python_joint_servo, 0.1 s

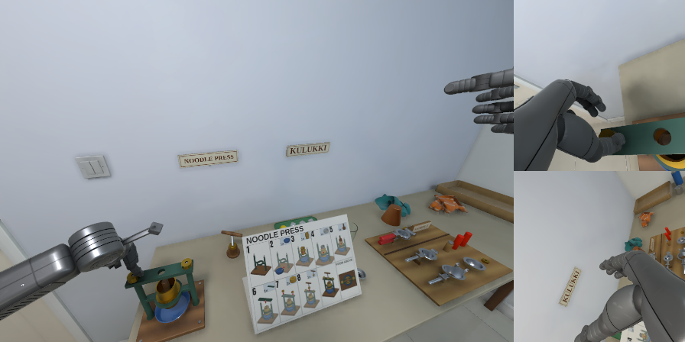R joints 33 131 18 126 -87 58 -30, 356 -302 693, 87 45 -21, 43 -89 -15, 96, tips 15 -12 123, 21 106 124, 4 106 125, -13 107 122, -28 104 102. L joints 49 71 -48 123 43 -93 81, 427 373 226, 1 0 -100, -79 -61 -1, 42, tips 31 -20 124, 24 -77 126, 7 -77 125, -10 -40 66, -21 -40 59. Torso joints 366. Base. Camera 87 -1 694, 91 2 -41, 2 -100 0
right.servo_j([0.581, 2.285, 0.317, 2.194, -1.520, 1.004, -0.522])
right.gripper.move(0.096)
right.move_thumb(0.015, -0.012, 0.123)
right.move_index(0.021, 0.106, 0.124)
right.move_middle(0.004, 0.106, 0.125)
right.move_ring(-0.013, 0.107, 0.122)
right.move_little(-0.028, 0.104, 0.102)
left.servo_j([0.849, 1.236, -0.831, 2.147, 0.759, -1.626, 1.406])
left.gripper.move(0.042)
left.move_thumb(0.031, -0.020, 0.124)
left.move_index(0.024, -0.077, 0.126)
left.move_middle(0.007, -0.077, 0.125)
left.move_ring(-0.010, -0.040, 0.066)
left.move_little(-0.021, -0.040, 0.059)
torso.move(0.366)
base.move(0.000, 0.000, 0.000)

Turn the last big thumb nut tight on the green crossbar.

right.servo_j([0.577, 2.292, 0.324, 2.195, -1.517, 1.004, -0.517])
left.servo_j([0.838, 1.269, -0.822, 2.094, 0.776, -1.569, 1.351])
left.gripper.move(0.051)
left.move_thumb(0.013, -0.011, 0.125)
left.move_middle(0.006, -0.076, 0.125)
left.move_little(-0.022, -0.040, 0.058)
